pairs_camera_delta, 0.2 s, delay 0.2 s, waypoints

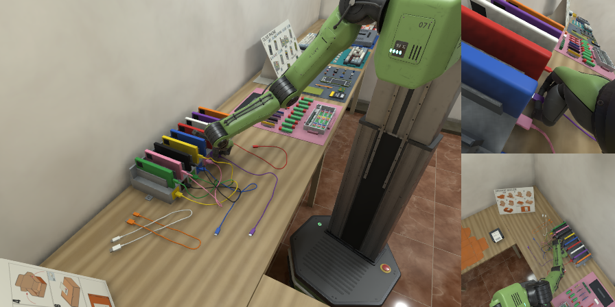R -51 19 1216, -19 74 64, 45 -52 73, 3, tips 17 34 106, 18 58 107, 7 45 63, -10 43 56. Base. Camera 789, -2 -78 -63

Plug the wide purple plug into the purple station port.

position x=-10 y=-3 z=+3 rotation rx=+0.0 ry=+0.3 rz=+0.3 grip=-3 thumb thumb_x=+5 thumb_y=+23 thumb_z=-14 index index_x=+5 index_y=-21 index_z=-14 middle middle_x=+0 middle_y=+0 middle_z=+0 ring ring_x=+0 ring_y=+0 ring_z=+0 | base forward=+0 left=+0 turn_left=-0.1
